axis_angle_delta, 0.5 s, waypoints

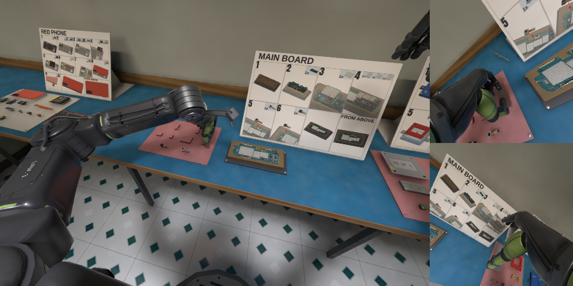R 534 -254 326, 0 0 -100, 100 0 0, 96, tips 15 -12 123, 21 106 124, 4 106 125, -13 107 122, -28 104 102. L 524 160 40, 0 0 -100, -100 0 0, 10, tips 17 -29 107, 18 -64 108, 7 -44 65, -10 -42 57, -22 -41 52. Base. Head 16 44. Camera 101 22 442, 69 20 -70, 27 -96 0

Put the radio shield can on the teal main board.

right position: 0.0 -0.1 0.0; rotation: 0.26 -0.95 0.17 0.1
left position: -0.9 -16.0 -0.4; rotation: 0.63 0.31 -0.72 0.8; gripper: 0.0; thumb: 0.0 -0.3 -0.2; index: 0.1 0.3 -0.2; middle: 0.0 0.0 0.0; ring: 0.0 0.0 0.0; little: 0.1 0.0 0.0
base: 0.0 0.0 0.0
